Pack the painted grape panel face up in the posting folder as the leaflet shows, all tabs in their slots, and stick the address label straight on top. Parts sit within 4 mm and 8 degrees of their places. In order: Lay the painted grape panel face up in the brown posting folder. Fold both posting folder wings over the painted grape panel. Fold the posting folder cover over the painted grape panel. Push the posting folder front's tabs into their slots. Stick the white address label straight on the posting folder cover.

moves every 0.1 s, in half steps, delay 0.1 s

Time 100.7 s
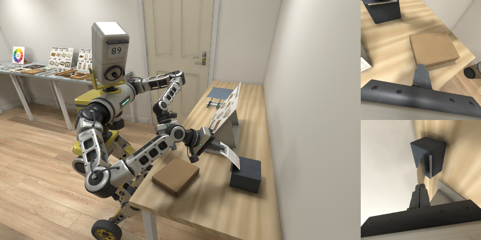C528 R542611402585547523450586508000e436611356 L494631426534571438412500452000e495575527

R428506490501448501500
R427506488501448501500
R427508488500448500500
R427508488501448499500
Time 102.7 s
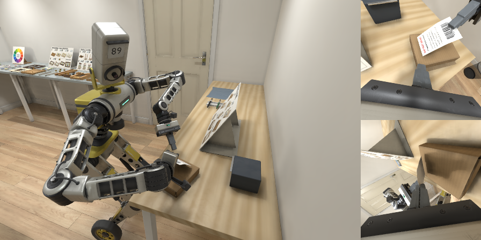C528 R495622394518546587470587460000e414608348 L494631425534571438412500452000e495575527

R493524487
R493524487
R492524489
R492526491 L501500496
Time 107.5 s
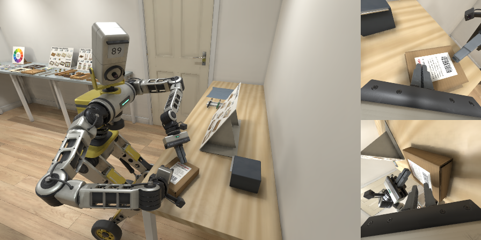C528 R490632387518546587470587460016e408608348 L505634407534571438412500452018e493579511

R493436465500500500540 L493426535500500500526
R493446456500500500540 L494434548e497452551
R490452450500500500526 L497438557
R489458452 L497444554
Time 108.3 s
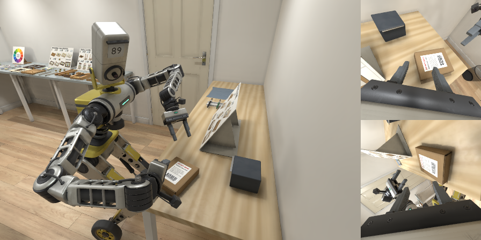C528 R487614374518546587470587460059e410603347 L503613422534571438412500452060e492565528

hold
hold
hold
hold
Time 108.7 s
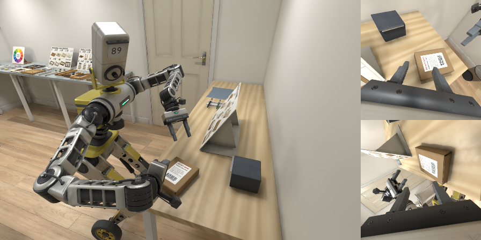C528 R487614374518546587470587460059e410603347 L503613422534571438412500452060e492565527

hold
hold
hold
hold
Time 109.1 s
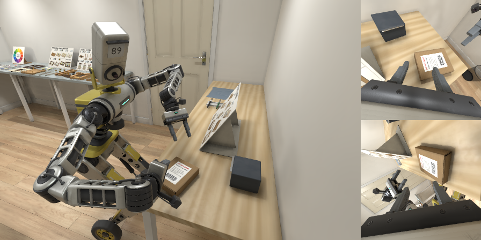C528 R487614374518546587470587460059e410603347 L503613422534571438412500452060e492565527

done
